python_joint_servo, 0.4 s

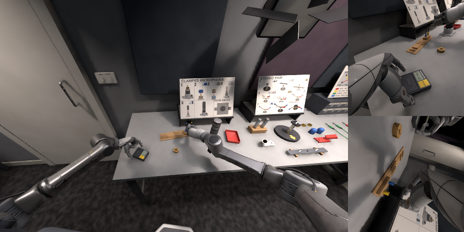R joints 37 36 -64 82 -50 -11 28, 723 -61 100, 94 1 -34, -1 100 0, 7, tips 16 34 135, 17 66 135, 6 47 81, -11 44 72. L joints 5 51 -23 113 59 -49 22, 533 294 39, -12 -41 -91, -96 27 0, 56, tips 11 -2 134, 16 -100 135, 7 -47 80, -11 -44 71. Torso joints 800. Base. Camera 139 10 707, 75 8 -66, 11 -99 0
right.servo_j([0.645, 0.633, -1.117, 1.425, -0.880, -0.197, 0.489])
right.gripper.move(0.007)
right.move_thumb(0.016, 0.034, 0.135)
right.move_index(0.017, 0.066, 0.135)
right.move_middle(0.006, 0.047, 0.081)
right.move_ring(-0.011, 0.044, 0.072)
left.servo_j([0.085, 0.894, -0.403, 1.968, 1.031, -0.855, 0.383])
left.gripper.move(0.056)
left.move_thumb(0.011, -0.002, 0.134)
left.move_index(0.016, -0.100, 0.135)
left.move_middle(0.007, -0.047, 0.080)
left.move_ring(-0.011, -0.044, 0.071)
torso.move(0.800)
base.move(0.000, 0.000, 0.000)

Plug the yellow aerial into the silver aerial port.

right.servo_j([0.533, 0.455, -0.872, 1.226, -1.024, -0.002, 0.397])
right.move_index(0.016, 0.067, 0.135)
right.move_middle(0.006, 0.047, 0.080)
right.move_ring(-0.011, 0.044, 0.071)
left.servo_j([0.080, 0.871, -0.421, 1.929, 1.021, -0.825, 0.351])
left.move_thumb(0.010, -0.001, 0.134)
left.move_ring(-0.011, -0.044, 0.070)
